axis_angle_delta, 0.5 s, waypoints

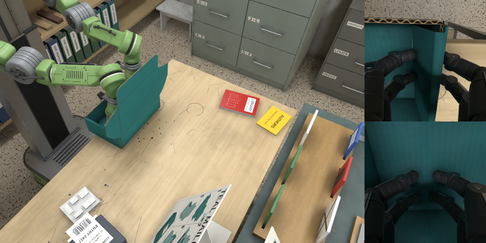R 546 -47 17, 0 0 -100, 1 100 0, 18, tips 19 -16 146, 18 18 146, -18 16 146, -18 -16 146. L 504 111 32, 0 2 -100, 0 100 2, 24, tips 18 21 145, 18 -19 145, -18 -19 145, -18 20 145. Base. Camera 1109 -557 934, -32 55 -77, 85 52 1

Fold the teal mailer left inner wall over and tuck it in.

right position: -0.2 -0.1 -1.0; rotation: -0.07 1.00 0.05 0.5; gripper: 1.9; thumb: -0.1 -0.2 0.1; index: 0.0 -0.1 0.2; middle: 0.0 0.2 0.1; ring: 0.0 0.0 0.1
left position: 0.1 0.7 -0.1; rotation: -1.00 0.09 0.00 4.7; gripper: 0.4; thumb: 0.0 -1.1 -0.3; index: 0.0 1.5 -0.5; middle: 0.0 1.6 -0.5; ring: 0.0 -1.6 -0.5
base: 0.0 0.0 0.0
